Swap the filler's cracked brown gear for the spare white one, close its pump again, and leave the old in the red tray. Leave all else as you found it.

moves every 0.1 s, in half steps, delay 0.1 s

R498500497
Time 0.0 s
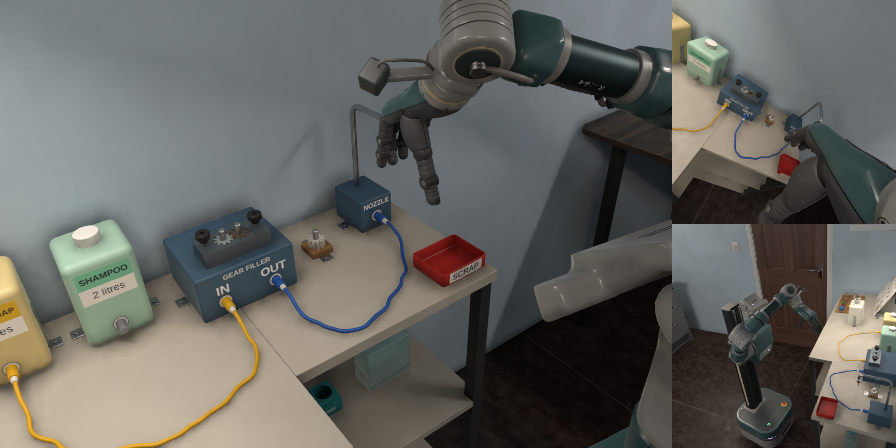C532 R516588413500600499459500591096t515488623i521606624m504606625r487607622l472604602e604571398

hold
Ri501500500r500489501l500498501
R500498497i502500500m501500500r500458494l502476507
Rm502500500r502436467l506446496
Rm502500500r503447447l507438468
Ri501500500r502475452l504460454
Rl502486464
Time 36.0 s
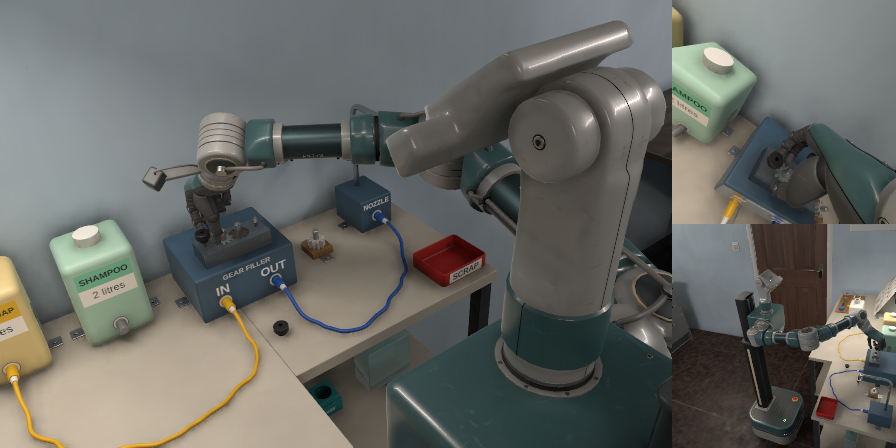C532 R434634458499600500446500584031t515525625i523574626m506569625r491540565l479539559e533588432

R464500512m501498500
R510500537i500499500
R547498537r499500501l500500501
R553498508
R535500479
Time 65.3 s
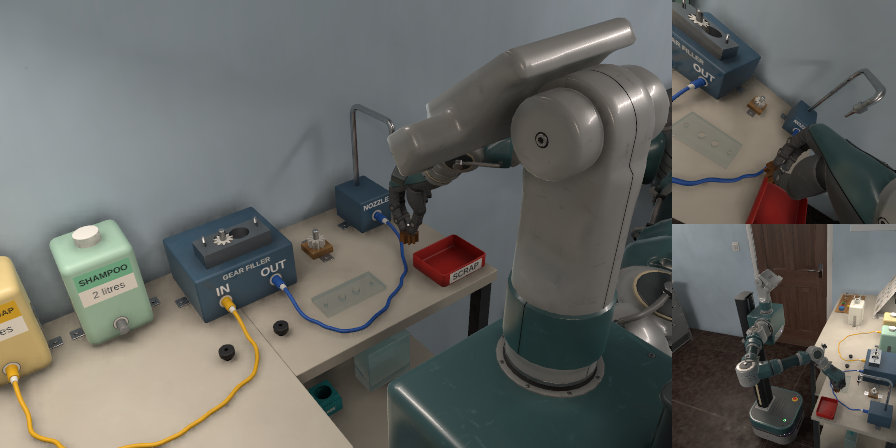C532 R525646472500600500445500584004t515537624i524555625m506557625r490542556l478542551e616599427

R566526501
R552520499
R534514499
R522508499
hold
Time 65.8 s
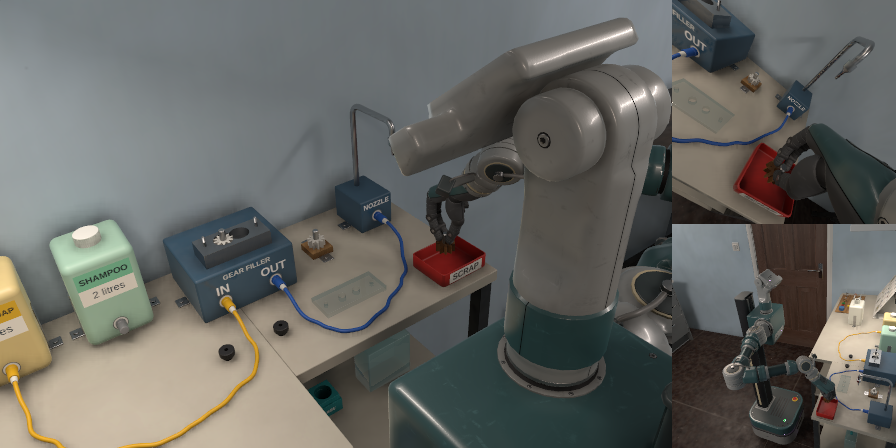C532 R539652473500600500445500584004t515537624i524555625m506557625r490542556l478542551e628603417

hold
hold
hold
R500498497
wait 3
R497518500
R496536501
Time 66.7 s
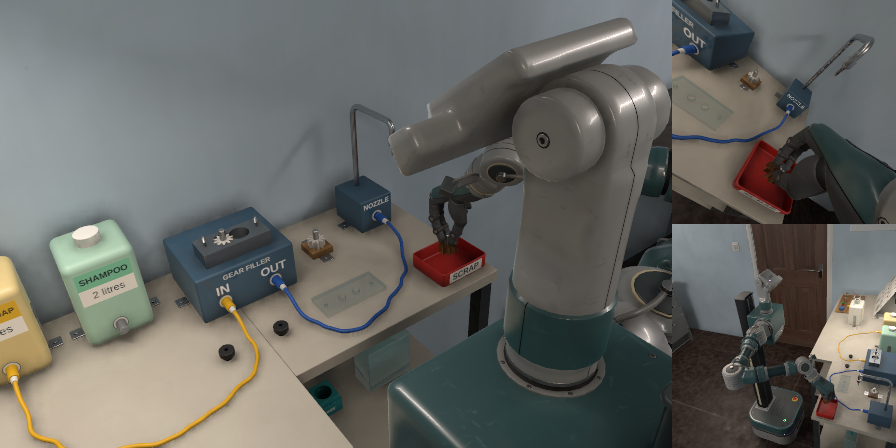C532 R540652473500600500445500584004t515537624i524555625m506557625r490542556l478542551e629603416

R497540502
R497530500t499507498r499501499
R499520496
R499512496
R500506497
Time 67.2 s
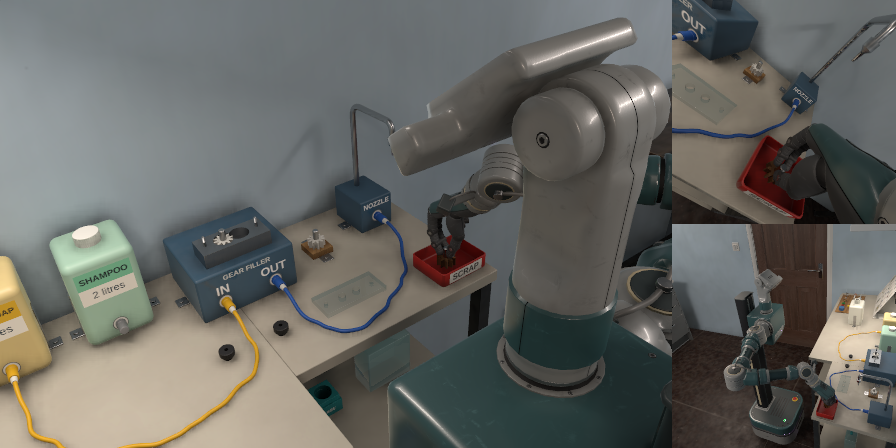C532 R540660473500600500445500584004t515537624i524555625m506557625r490543556l478542551e628605417

hold
hold
hold
hold
R499498498
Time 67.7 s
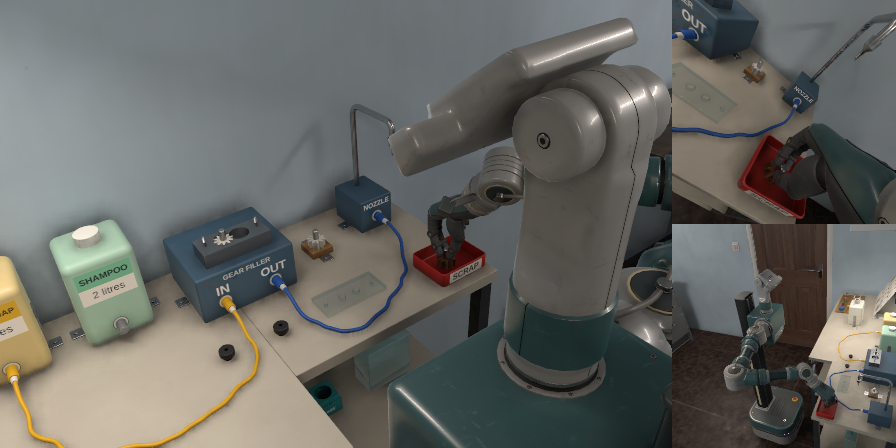C532 R540661473500600500445500584003t515537624i524555625m506557625r489543556l478542551e628605417

hold
hold
hold
hold
hold
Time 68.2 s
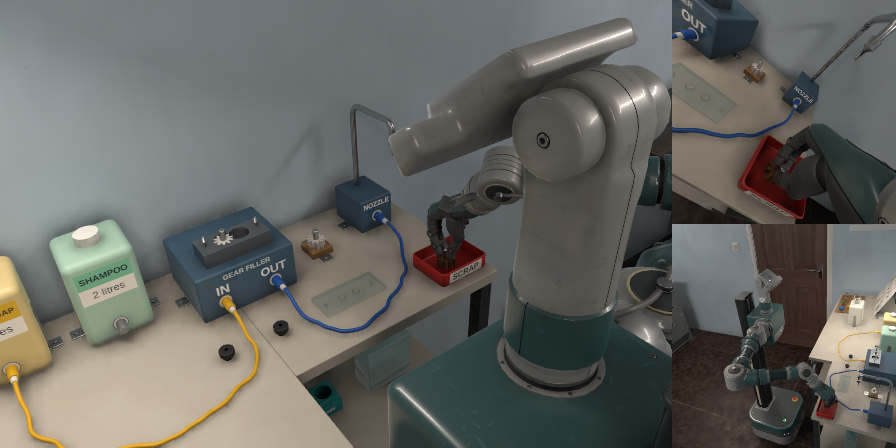C532 R539661473500600500445500584004t515537624i524555625m506557625r489543556l478542551e628605417

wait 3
R500502497t500503499i500498500m500498499
R500504497500502500500t500501500i500499500m500499500
Rt500499500i500501500m500501500
Rt500498500i500502500m500502500
Rt500498500i500503500m500503500
Rt500497500i500504500m500503500
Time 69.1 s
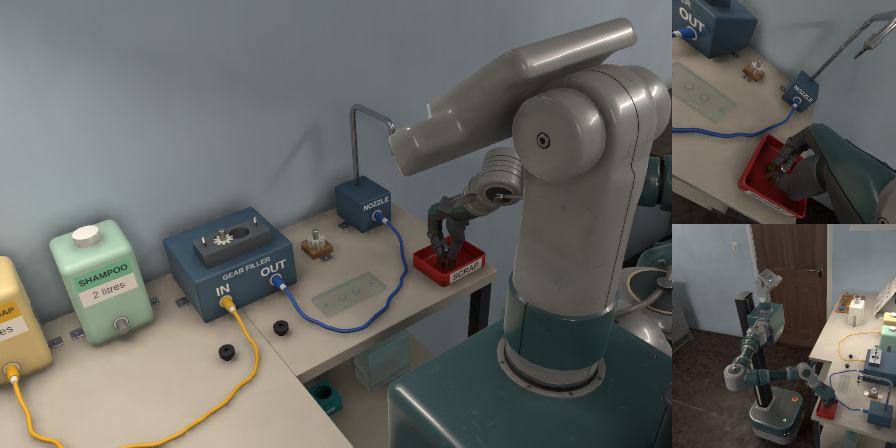C532 R540661473500600500446500584006t515536624i524556625m506558625r489543556l478542551e628605417

R499492496t500491500i500510500m500509500r500498504l501498502
R499482496t500484500i500515500m500513500r500499503l501498503
R499468498t500482500i500518500m500517500r500498507l501498506
R494460499t500482500i500519500m500518500
R481466504t500487500i500514500m500514500r500500504
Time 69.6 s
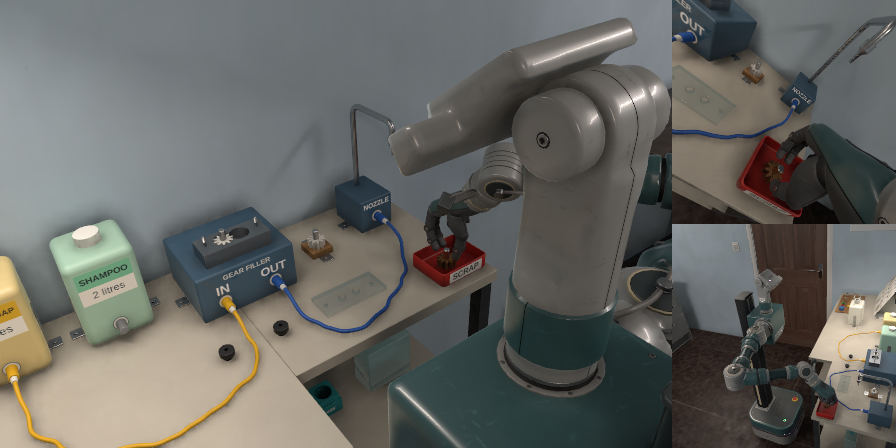C532 R540658473500600500446500584035t515521624i524571625m506572625r490541560l479540554e628604417

R461476511500498500500r500500502l500500502
R435486520r500500502l500500502
R414494529502498499500
R402498532
R399496532r500499501e412488552
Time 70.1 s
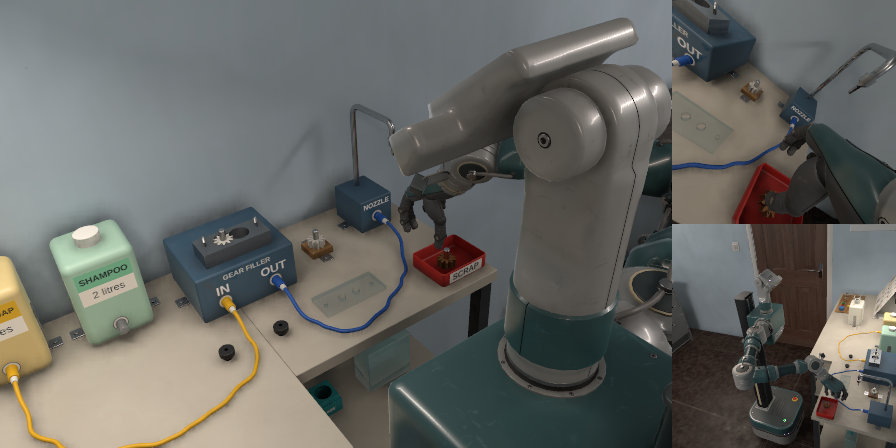C532 R527653478500600500445500584062t515508624i524585625m506585625r490541565l478539559e618602426

R401496531e412488545
R401496531e405490540
R401498531
R401496531
R410496529
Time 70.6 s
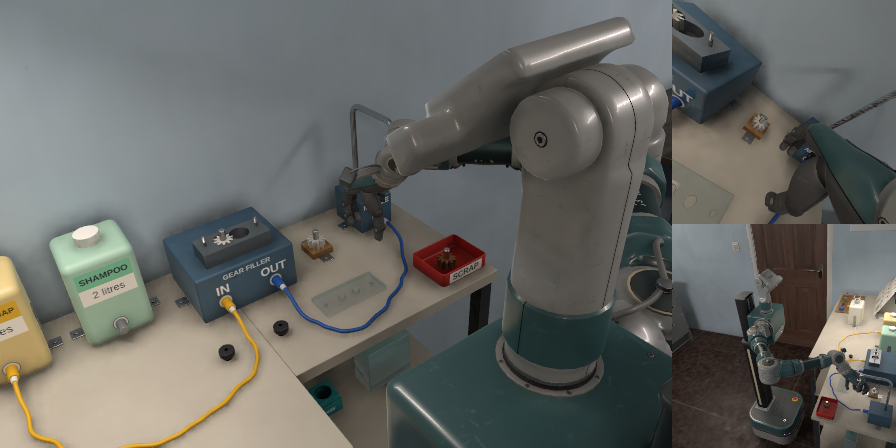C532 R500652487500600499445501584062t515508624i524585625m506586625r490540566l478539559e592600438

R419496525
R435496520
R449498515
R467498509
R479498505
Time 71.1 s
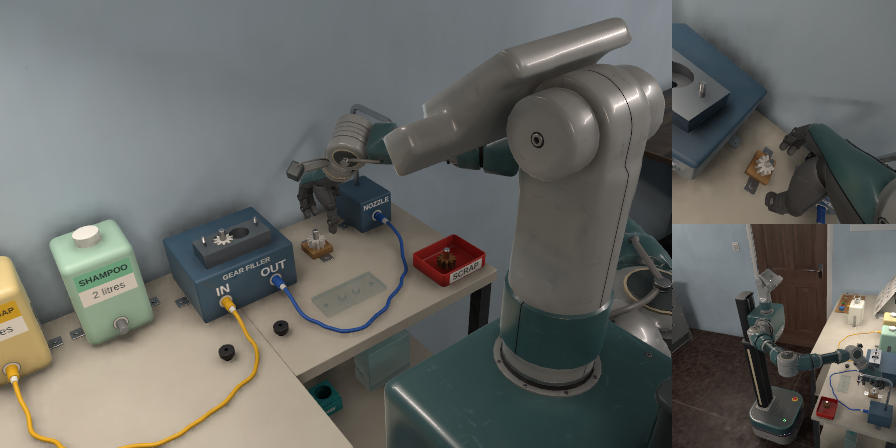C532 R480652494500600499445501583062t515508624i524585625m506586625r490540566l478539559e571600442

hold
R496498498
hold
hold
hold
R502512499t500506500i500494500m500495500
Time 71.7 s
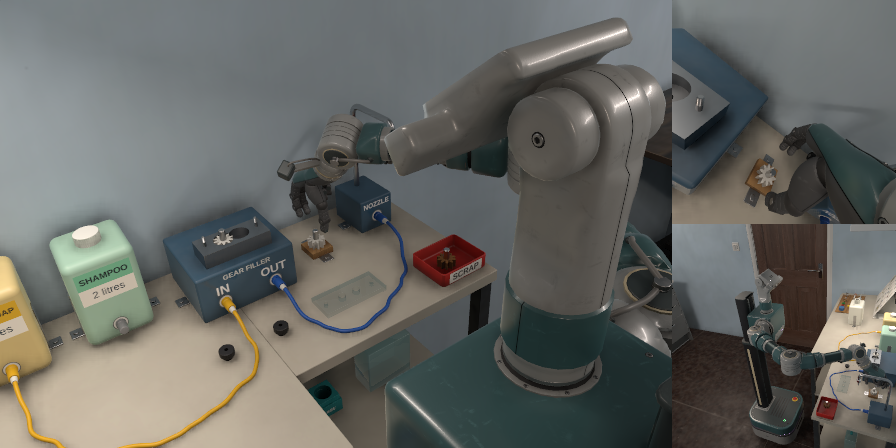C532 R477652495500600500445500584062t515508624i524585625m506586625r490540566l478539559e568600442

R500526500t500511500i500488500m500489500
R500532500t500512500i500487500m500488500
R500528497t500511500i500488500m500488500
R500522497t500510500i500489500m500488500
R500516497t500510500i500489500m500488500
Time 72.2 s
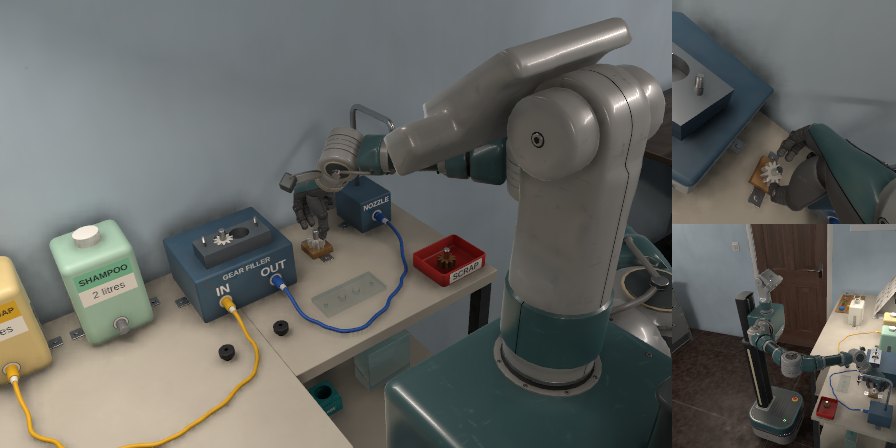C532 R477659495500600500445500584035t515521624i524570625m506572625r490540566l478539559e568603442

Rt500510500i500489500m500488500
R499502496t500511500i500496500m500495500
Rt500504500i500495500m500495500
Rt500504500m500497500
Rt500502499i500499500m500498499
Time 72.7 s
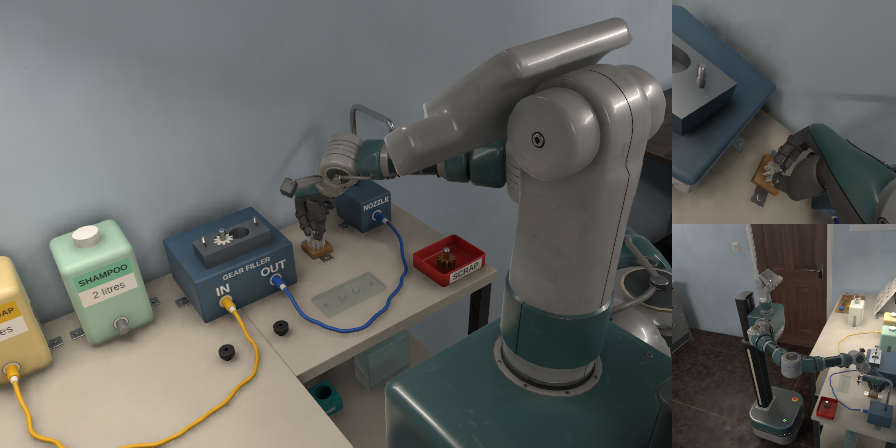C532 R477660495500600500445500584010t515534625i524559625m506559625r490540566l478539559e568604442

Rt501507498i499497499m500497499r500500499l501500499
Rt500501500i499500500m500499500r500500501l501500500
Rt500504499i499498499m500497499r500500499
Rt500504499l500500499
R499498498500502500500t500502499i500499499m500499499r500500499l500500499
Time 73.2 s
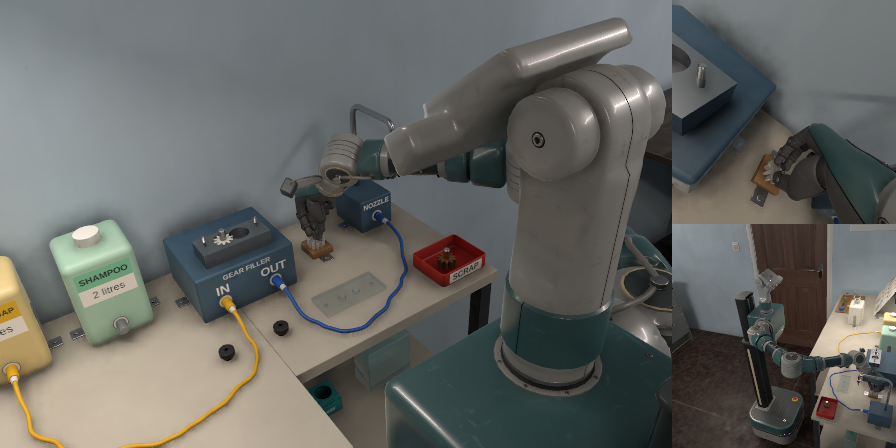C532 R477660495500600500445500584006t515536624i523557625m506557625r490540566l479539559e568604442

Rt500500499i501501500m500501500l499500500
R500498497500502500500t500499500i501502500m500502500l500500501
Rt500498500i500503500m500503500
Rt500497500i500503500m500503500
Rt500494500i500507500m500507500r500500501
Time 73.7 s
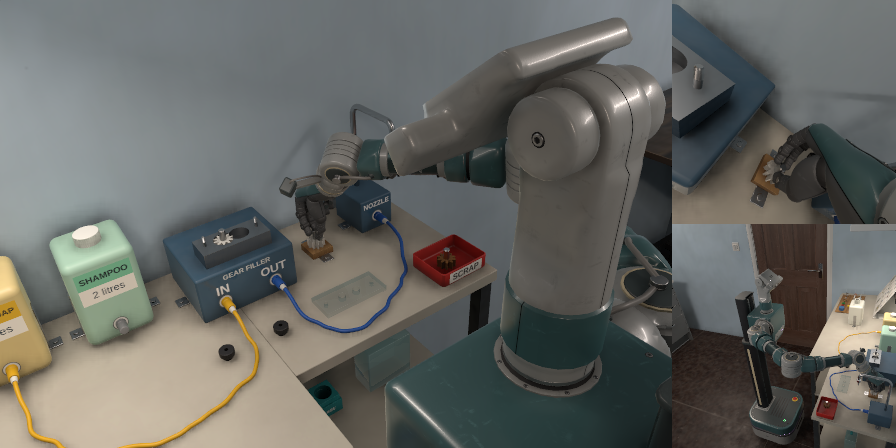C532 R477660495500600500446500584010t515534624i524559624m506559625r490540565l478539559e568604442

R498492497t500488501i500512501m500512501
R498484497t500484501i500516501m500516501
R500470497t500481500i500518500m500518500
R500460497t500484500i500515500m500515500
R500464497
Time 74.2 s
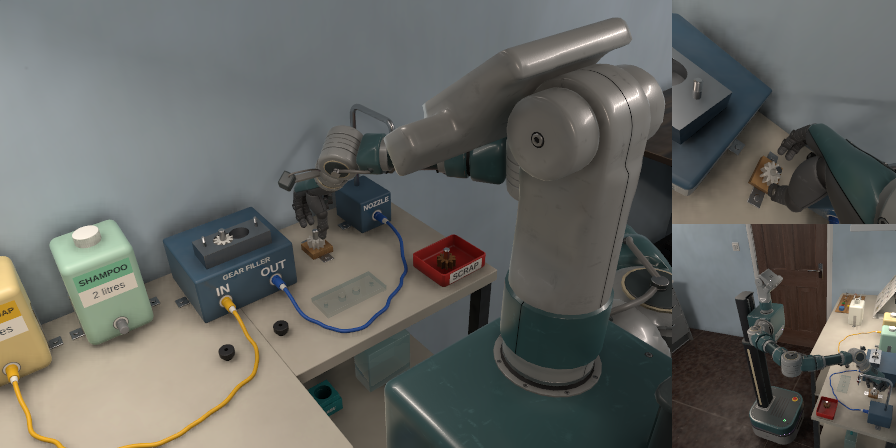C532 R477656495500600500446500584048t515516625i524578625m506579626r490540566l478539559e568602442

R498476497
R500488497
hold
R500498497
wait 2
R500514497502498499500t500506500i500494500m500494500
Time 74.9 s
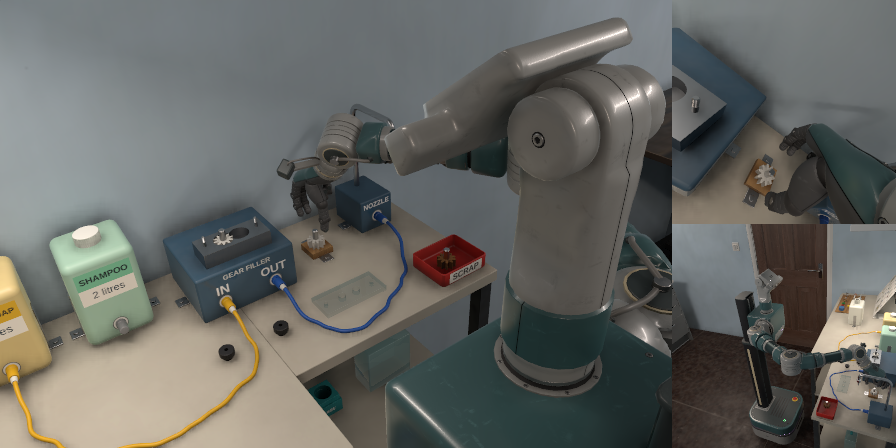C532 R477652495500600500446500584062t515508625i524585625m506585626r490540566l478539559e568600442

R502528499t500511500i500489500m500489500
R502532499500498500500t500512500i500488500m500488500
R500528497t500511500i500488500m500487500
R499522496t500510500i500488500m500487500
R499516496t500510500i500488500m500487500
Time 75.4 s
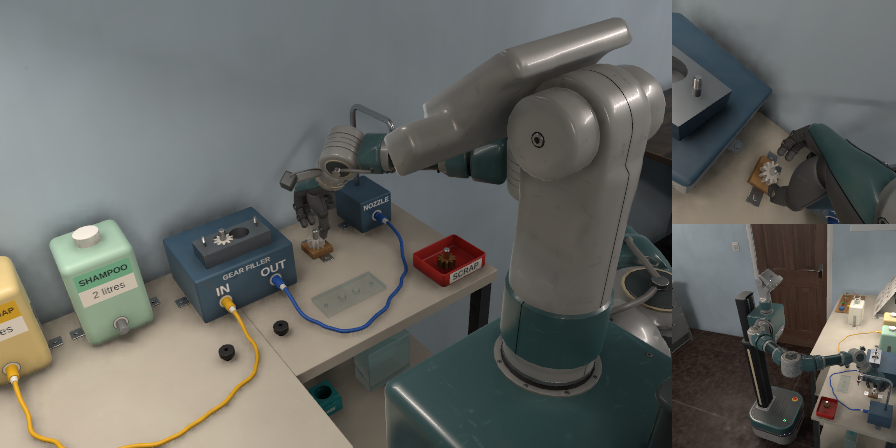C532 R478658496500600500445500584038t515520625i524572625m506573626r490540566l478539559e568603442

Rt500511500i500488500m500488500
R499502498t500512500i500494500m500494500
Rt500505500i500495500m500496500
Rt500505500
Rt500503498i499497499m500496498
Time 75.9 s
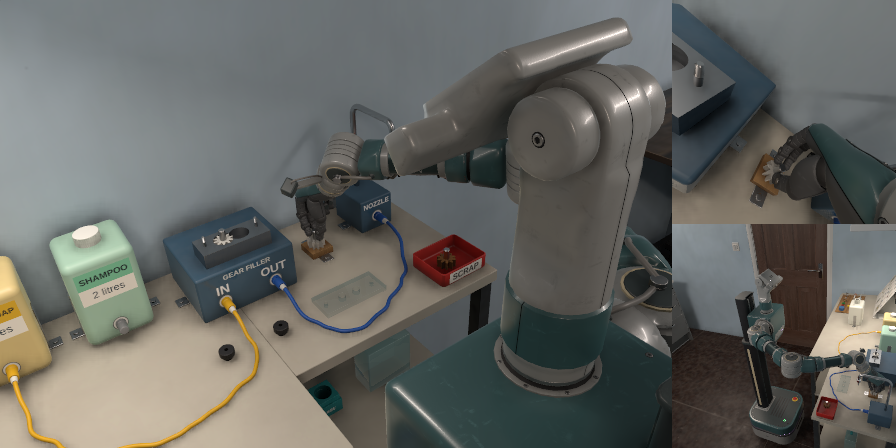C532 R477660496500600500445500584009t515534625i524558626m506558626r490540566l478539559e568604442

R500498497t500503499i500499499m500499499
Ri500499500
hold
Rt501505499i499497499m500497499r500500499
Rt501509497i499495498m500495498r500500497l501500497
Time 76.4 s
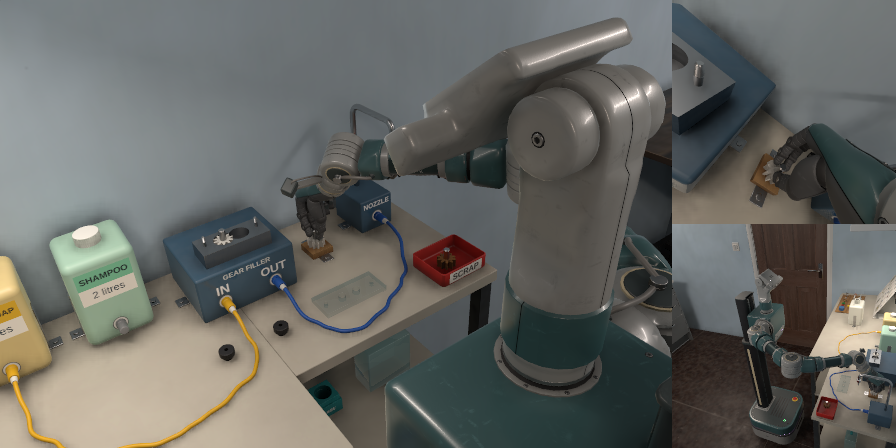C532 R478660496500600500445500584006t515535624i524557626m506557625r490540566l478539559e568604442

Rt501509497
Rt501509497r500500497
Rr500500497l501501498
Rl501501498
Rt501507498r500500497l500500498
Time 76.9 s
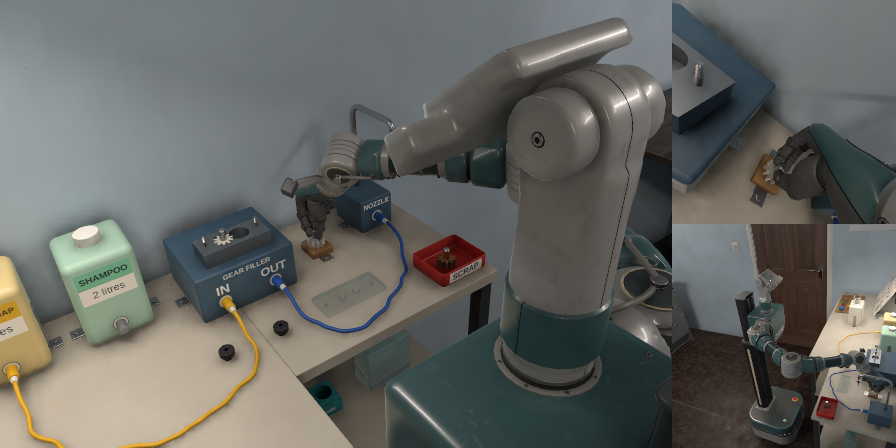C532 R478660496500600500445500584003t515537624i524556625m506555625r490540562l479540556e568604442

Rr500501497l500500498
hold
Rr500501498l500501498
R500492497
R500486497r500501498l500501498
R499478496
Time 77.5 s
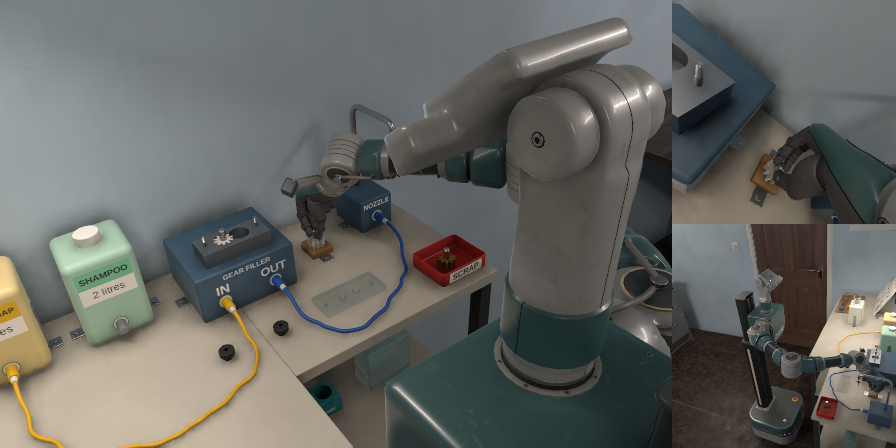C532 R478660496500600500445500584004t515537624i524556625m506555625r490541558l478541553e568604442

R496472495
R494466492500502500500r499501499l500501499
R488460487500504500500
R477444479500508500500
R471430474500512500500
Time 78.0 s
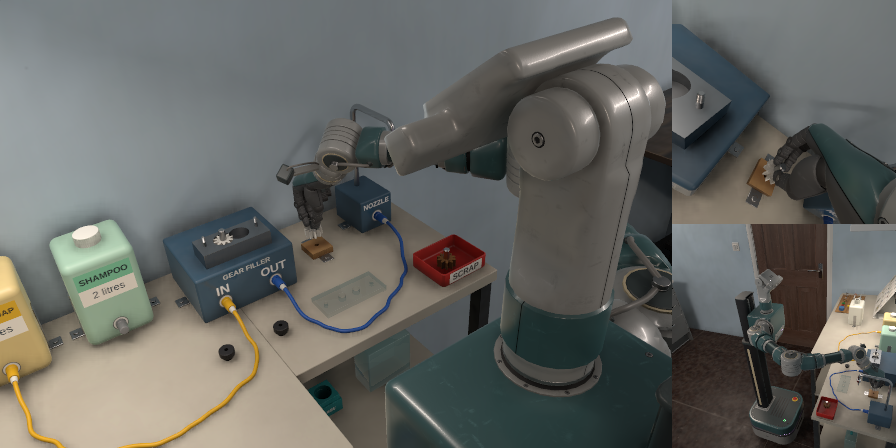C532 R476653494500600500446500584004t515537624i524556625m506555625r490542556l478542551e567601442

R466414468502514499500
R463406463502514499500
R456406460500516500500
R450416455500516500500
R436444443500516500500
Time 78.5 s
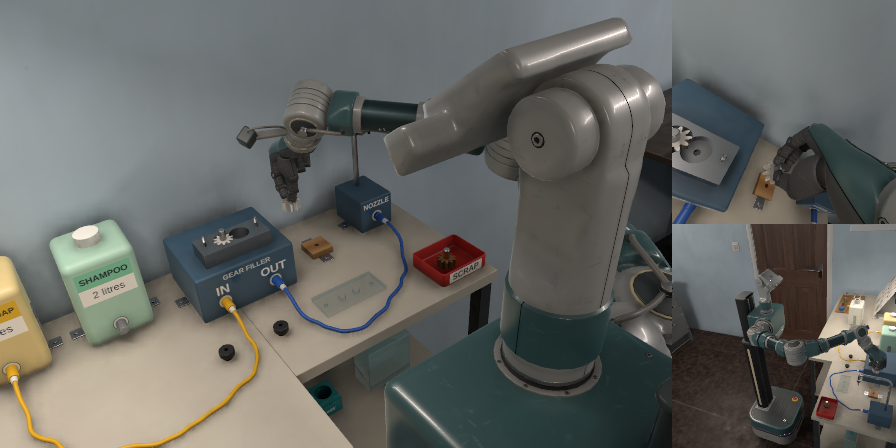C532 R467631486500600500457500590004t515537624i524556625m506555625r489542556l478542551e558589440

R427472435500516500500
R431494437500514500500
R441502447502512499500
R456508460503508500500
R469512471501506502500
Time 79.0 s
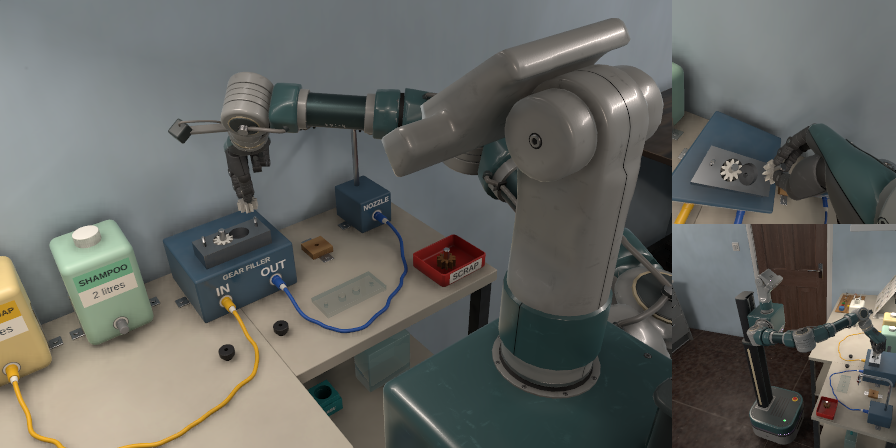C532 R450624471500600500470500595004t515537624i524556625m506555625r489542556l478542551e540584434

R485524483
R494532492
R500530497
R500520497
R500510497
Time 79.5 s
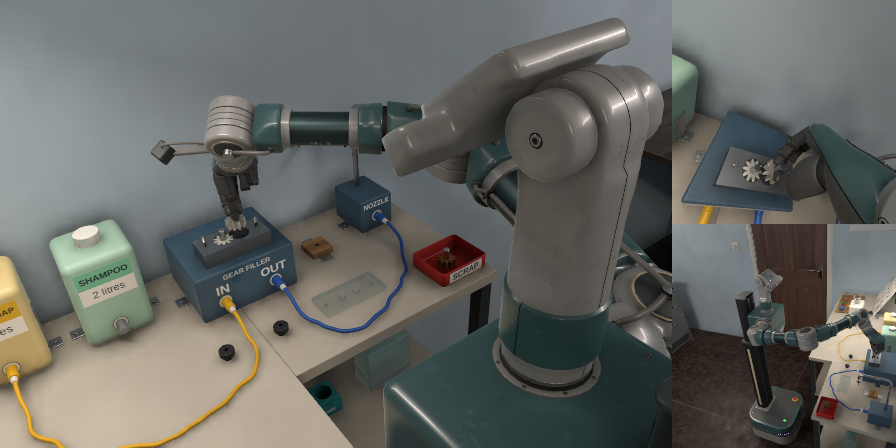C532 R446630468500600500472500596004t515537624i524556625m506555625r489542556l478542551e537586433

hold
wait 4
R500500497
R500502497500502500500
R500506497t500507498i498495498m500497499r500501500
R500508497
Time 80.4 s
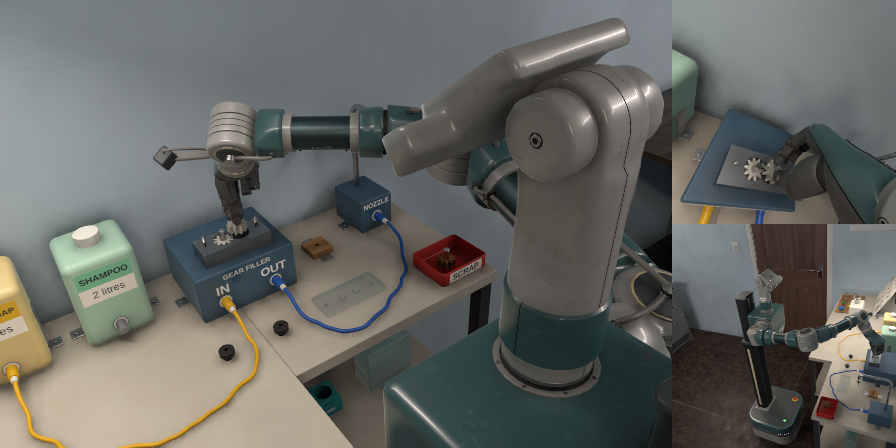C532 R446632468500600500473500596004t515537624i524556625m506555625r489542556l478542551e537587434

R500510497
R500510497
R500510497
R499510496
R500498497
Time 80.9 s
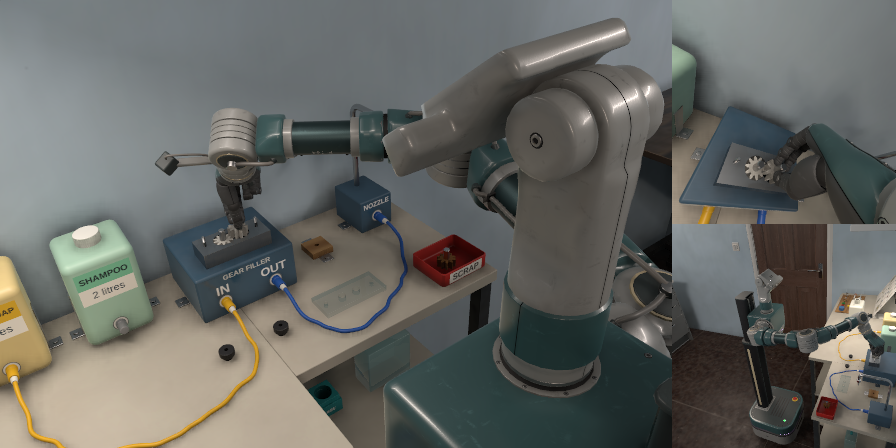C532 R446634468499600500473500596004t515537624i523556625m506555625r490543556l478542551e537588434

R499496496
hold
hold
hold
hold
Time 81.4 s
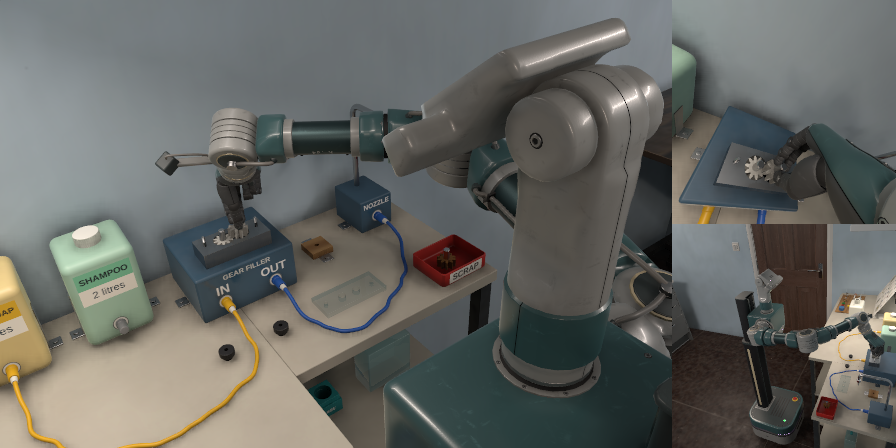C532 R446634468500600500473500596004t515537624i523556625m506555625r490543556l478542551e537588434

hold
R499502496
R499508496
R499512496
R499514496
R498498497
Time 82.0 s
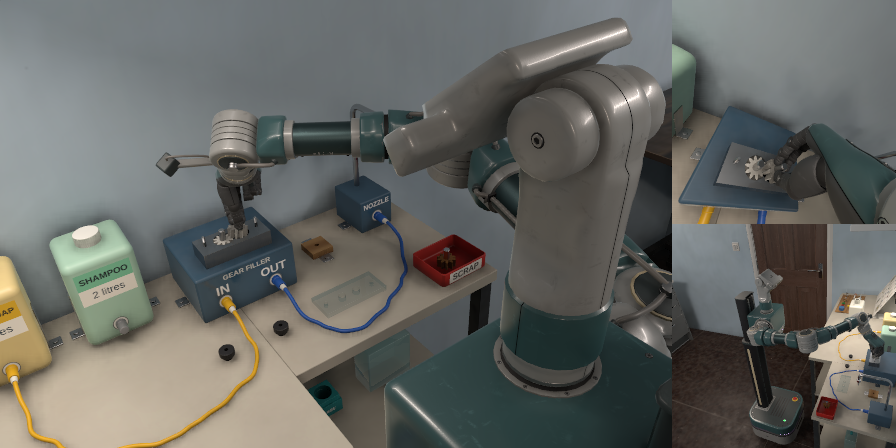C532 R446634468499600500473499596003t514537624i523556625m506555625r490543556l478542551e537588434

hold
hold
hold
hold
hold
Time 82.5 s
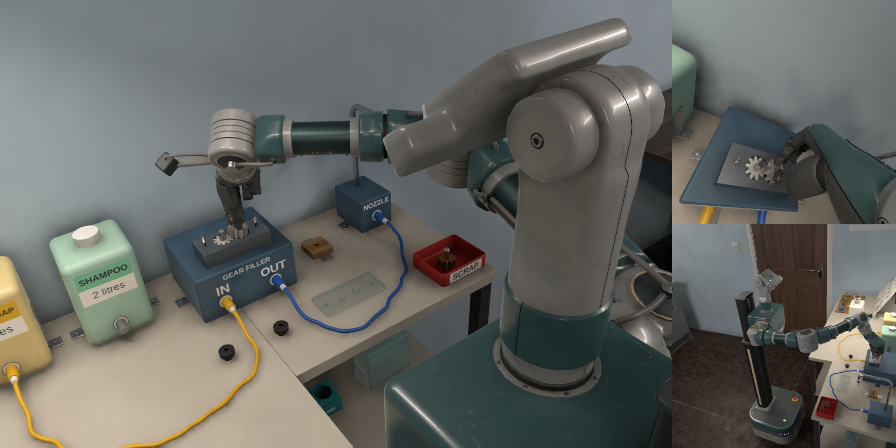C532 R446634468500600500473500596004t514537624i523556625m506555625r490543556l478542551e537588434

R499500496
hold
R496500495500502500500t502506498
R498502497500510500500
R499502498500516500500
R500500500502512499500
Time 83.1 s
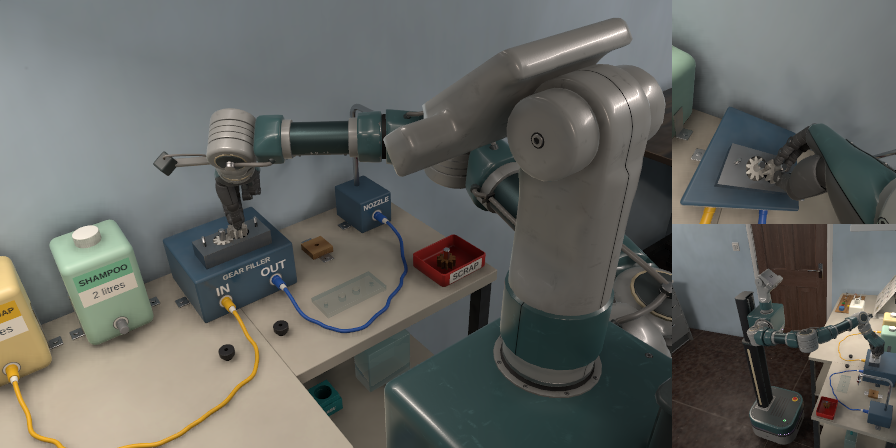C532 R446634468499600500476500597004t514537624i523556625m506555625r490543556l478542551e536588433

R502500499502502499500
R503500498500490500500
R504500495500482500500
R502500493500478500500t502506499i500496499
R500502493500480500500l501500501
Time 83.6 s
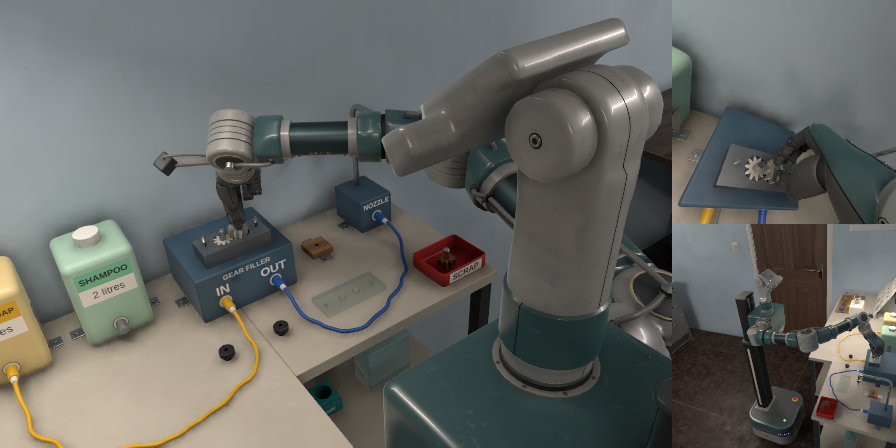C532 R446634468500600500474500597004t515537624i523556625m506554625r490543556l478542551e537588434

R497502492499488498500t501507498i499494498
R496502495499498498500t500506498
R496502495500510500500
R498500497500516500500
R498500497500512500500
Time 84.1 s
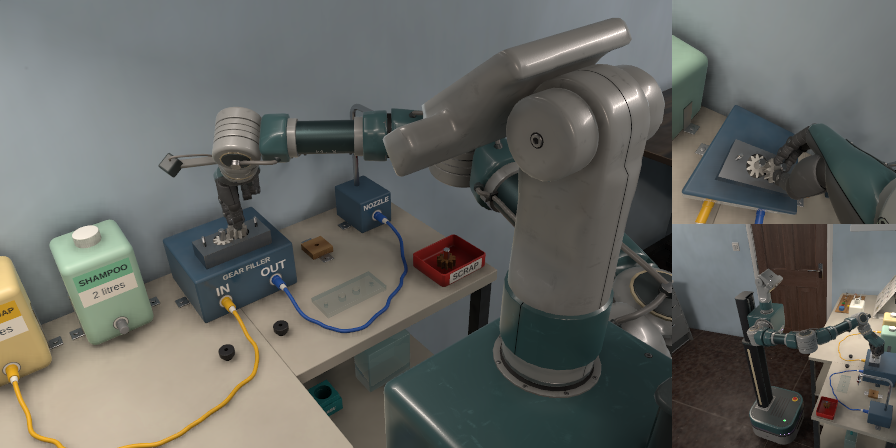C532 R446634468500600500468500595003t516537624i524557625m506554625r490543556l478542551e538588434

R500502497
hold
hold
hold
hold
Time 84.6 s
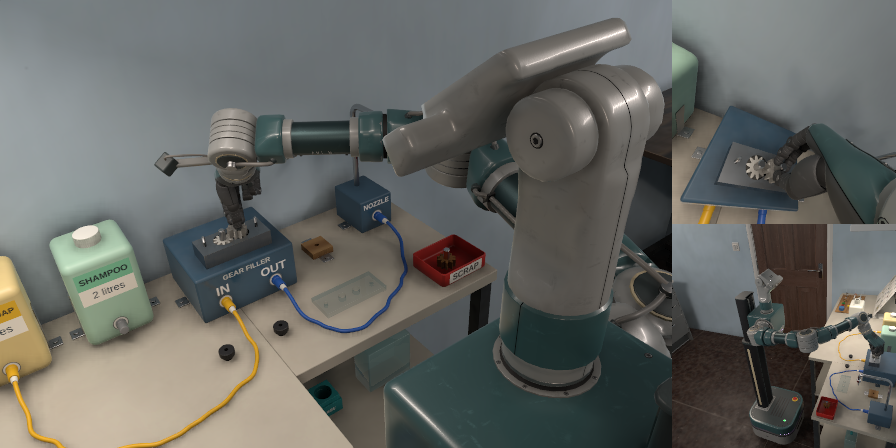C532 R446634468500600500473500596003t515537624i524556625m506554625r490543556l478542551e537588434

R500506497
R500510497
R500512497
R499516496
R499500498
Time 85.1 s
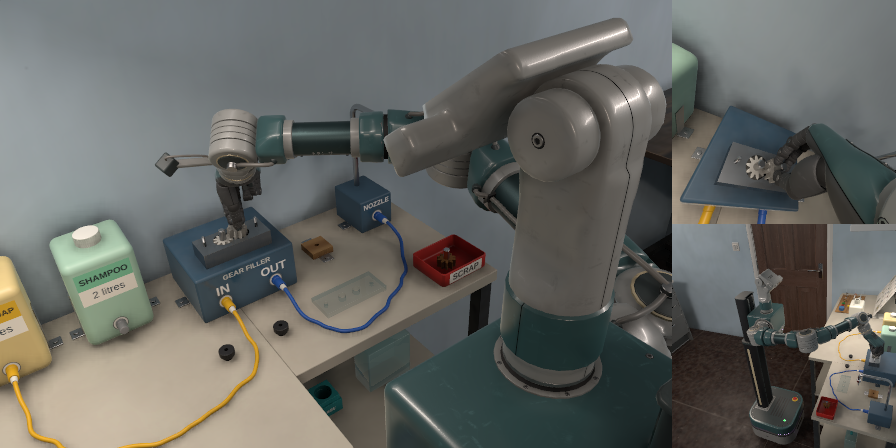C532 R446634468500600500473500596003t515537624i524556625m506554625r490543556l478542551e537588434

hold
R499500496
hold
hold
hold
